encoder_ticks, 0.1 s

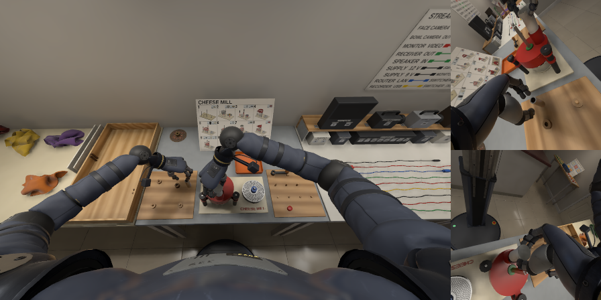R joints 50 18 -71 103 81 -85 -59, 346 30 1069, 6 -7 -100, -71 70 -9, 31, tips 16 23 124, 24 69 125, 6 69 125, -10 43 56, -22 42 51. L joints 24 49 -48 95 82 -56 -57, 442 202 962, 0 0 -100, -18 98 0, 29, tips 15 -24 124, 24 -69 125, 7 -69 125, -10 -40 66, -21 -39 60. Torso joints 924. Base. Head 0 54. Camera 123 0 1626, 58 0 -81, 0 -100 0
2617,2254,1242,3214,2971,1077,1373,31,16,23,124,24,69,125,6,69,125,-10,43,56,-22,42,51,2326,2605,1507,3133,2982,1408,1396,29,15,-24,124,24,-69,125,7,-69,125,-10,-40,66,-21,-39,60,924,0,0,2048,2048,2666

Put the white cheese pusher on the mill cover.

2598,2274,1269,3194,3016,1093,1316,16,17,38,121,23,61,123,6,62,123,-10,42,56,-22,42,51,2325,2606,1508,3133,2983,1408,1394,30,15,-24,124,24,-69,125,7,-69,125,-10,-40,67,-21,-39,59,924,0,0,2048,2048,2666
